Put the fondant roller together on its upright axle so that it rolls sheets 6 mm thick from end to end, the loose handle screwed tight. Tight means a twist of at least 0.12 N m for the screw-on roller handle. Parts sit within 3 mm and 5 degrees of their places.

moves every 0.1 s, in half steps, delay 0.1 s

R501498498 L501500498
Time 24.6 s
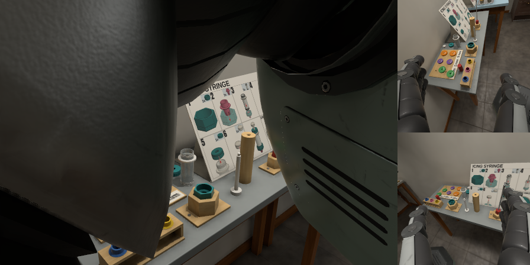C525 R597546427410529533537510592126t500425645i523574647m500574647r477574647e674552334 L454559343538547579580526446126t500576645i523426647m500426647r477426647e457548224

B502497500
B506489500
L502498501 B512479500
R506504506 B517469500
B522460499
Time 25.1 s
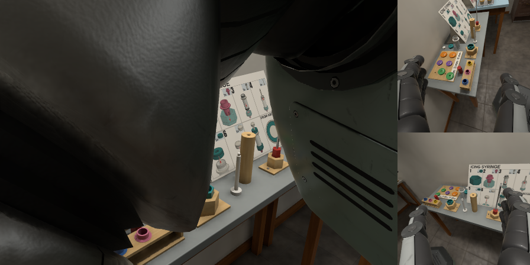C525 R601545431410529533537509592126t500425645i523574647m500574647r477574647e677552338 L457559348538547580580526446126t500576645i523426647m500426647r477426647e460548228

B527452499
B530447499
B531444500
B532443500
B532444499
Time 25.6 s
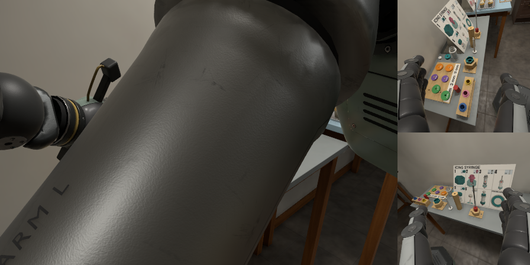C525 R621546457410529533538510592126t500425645i523574647m500574647r477574647e695552361 L478559374538547579580526446126t500576645i523426647m500426647r477426647e478548251

B530447499
B527452500
B523459500
B518467499
B513476499
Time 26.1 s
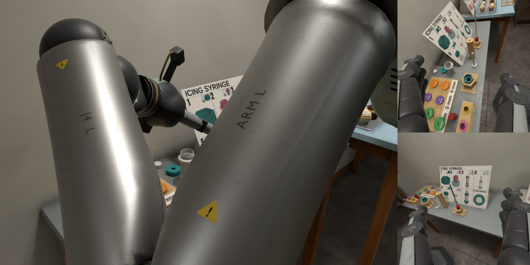C525 R641546481410529534538510592126t500425645i523574647m500574647r477574647e715552386 L497559398539548579579526445126t500576645i523426647m500426647r477426647e498548276

B507487500
hold
hold
hold
hold
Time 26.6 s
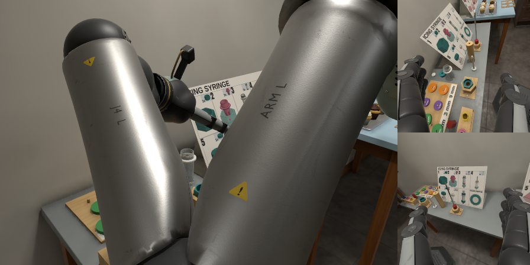C525 R643546484410529534538510592126t500425645i523574647m500574647r477574647e720552391 L500559401539547579580526445126t500576645i523426647m500426647r477426647e503548282

hold
hold
hold
hold
hold
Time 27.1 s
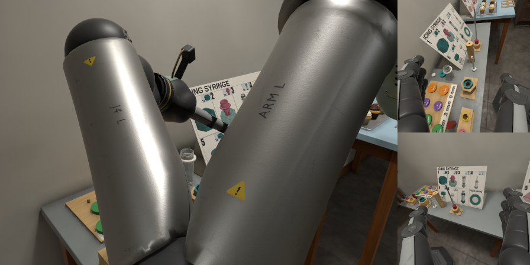C525 R644546484410529534538510592126t500425645i523574647m500574647r477574647e720552391 L500559402539547579579526445126t500576645i523426647m500426647r477426647e502548282

Li500499500r500499500
Li500492496r500492496
Li500484492r500484492
Li500481489r500481489
Li500483489r500483489
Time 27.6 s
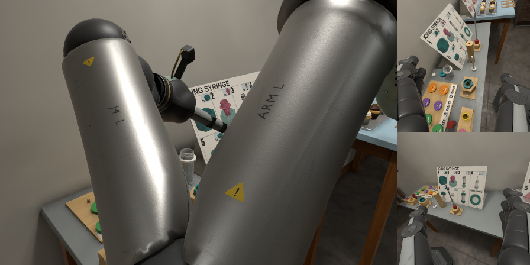C525 R644546484410529534538510592126t500425645i523574647m500574647r477574647e720552391 L500559402539547579579526445126t500576645i523415641m500426647r477415641e502548282

Li500487491r500487491
Li500491493r500491493
hold
Li500498498r500498498
Le503506505
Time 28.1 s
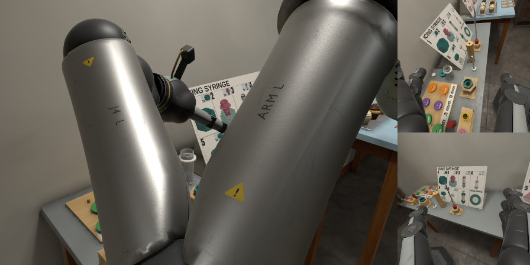C525 R644546484410529534538510592126t500425645i523574647m500574647r477574647e720552391 L500559402539547579579526445126t500576645i523399630m500426647r477399630e502548282

Le506520514
Le508530521
Lt500499500m500501500e509532526
L498500499502504507500t500496500m500504500
L496504499507508517500t500493500m500508500e497486489
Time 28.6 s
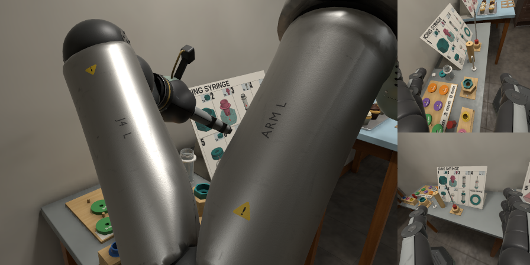C525 R644546484410529534538510592126t500425645i523574647m500574647r477574647e720552391 L500559402539547579579527445126t500575645i523398629m500427647r477398629e504554286

L492508498516516536500t500491500m500509500e500488487
L489512496524526558500t500490500m500510500e508500494
L484516497528534578500t500491500m500510500
L480524498529540589500t500492500m500511500
L475530499527544596500t500494500m500511500
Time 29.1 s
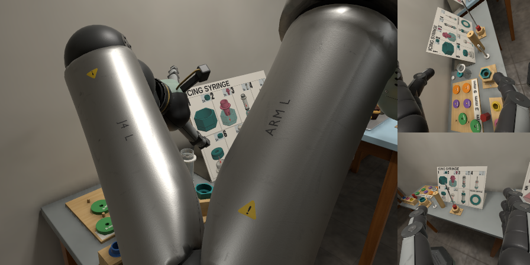C525 R644546484410529534538510592126t500425645i523574647m500574647r477574647e720552391 L497562402532551580541569440102t500562646i523398629m500442647r477398629e505553284

L470534497520542596500t500494499m500511500
L465536498514542597500t500493499m500511500
L465538498510544595500t500493499m500510500
L465538498505546592500t500492500m500505500
L465538499501548592500t500491500m500504500
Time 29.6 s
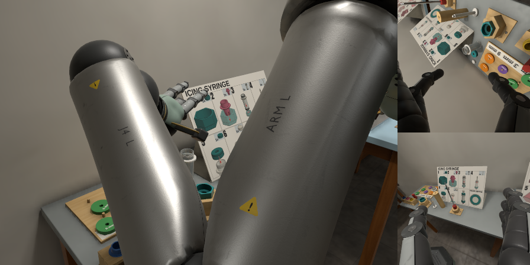C525 R644546484410529534538510592126t500425645i523574647m500574647r477574647e720552391 L488572401515561578448572454077t500552645i523398629m500458647r477398629e506552282

L465538499495552591500t500491500
L465540498490554587500t500498500m500508499
L465540498486558584500t500503500m500501500
L465538499483562583500t500501500m500499500
L465536499479564579500t500496500
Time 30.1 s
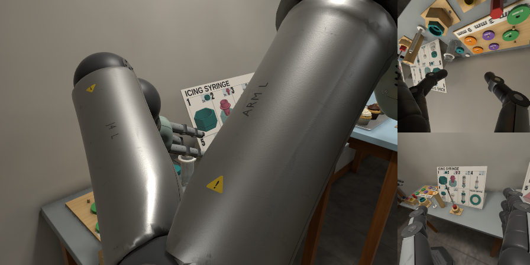C525 R644546484410529534538510592126t500425645i523574647m500574647r477574647e720552391 L477583401498572569400503494066t500547645i523398629m500463647r477398629e501549283

L465538499474566576500
L465538499472568571500t500495500
L465538499469572566500t500494500i500501501m500510499r500501501
L465538499466576561500t500498500i500499500m500499500r500499500
L465538499464578556500
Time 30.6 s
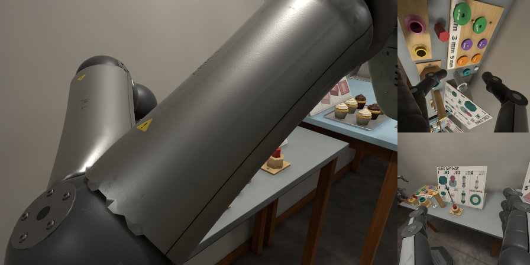C525 R644546484410529534538510592126t500425645i523574647m500574647r477574647e720552391 L467594402486583553436451559058t500541645i523398629m500465646r477398629e488541288

L465538499463580551500
L465538499460582546500m500498500
L467536498463578539500
L471530499466572529500
L470530497468564523500e468480555
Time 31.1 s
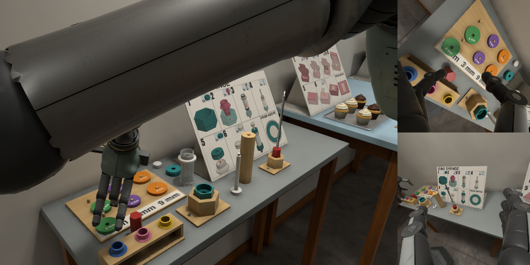C525 R644546484410529534538510592126t500425645i523574647m500574647r477574647e720552391 L458605402481592534516469594062t500541645i523398630m500461647r477398630e469525302

L467532498469554518500e491532548
L471540499470544509500e498552552
L475542500476522503500
L479544502482504498500
L489542501489492496500
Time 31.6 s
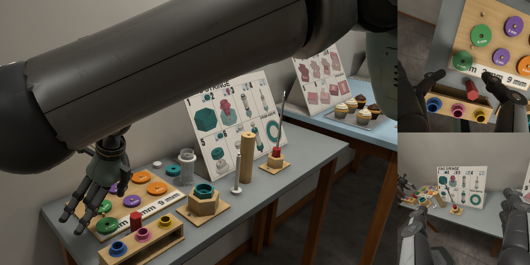C525 R644546484410529534538510592126t500425645i523574647m500574647r477574647e720552391 L449616401481597516552496585063t500541645i523398630m500461647r477398630e465530316

L494538500492490498500e507528531
L496530499494490498500e501514523
L498522499496492499500e499508516
L501516498
L501508498
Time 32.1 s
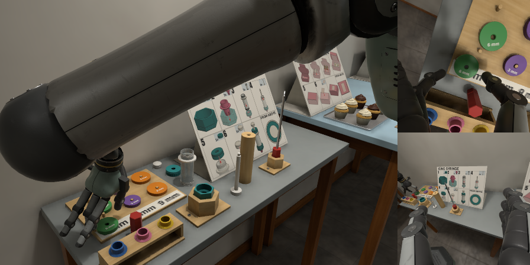C525 R644546484410529534538510592126t500425645i523574647m500574647r477574647e720552391 L448624401483598509546500589063t500541645i523398630m500461647r477398630e466537324

L501504498
hold
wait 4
L501496496
hold
hold
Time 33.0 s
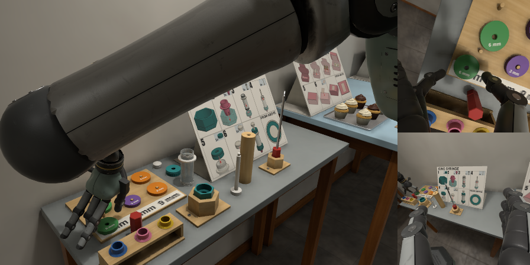C525 R644546484410529534538510592126t500425645i523574647m500574647r477574647e720552391 L448626401483598509546500589063t500541645i523398630m500461647r477398630e467537324

hold
L499506504
L497514510500498500500
L499522510
L500528508
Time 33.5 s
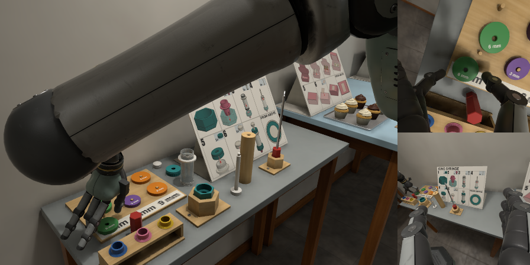C525 R644546484410529534538510592126t500425645i523574647m500574647r477574647e720552391 L447628403483598509545500589063t500541645i523398630m500461647r477398630e467538325

L499526504
L499520502
hold
L501508496
hold
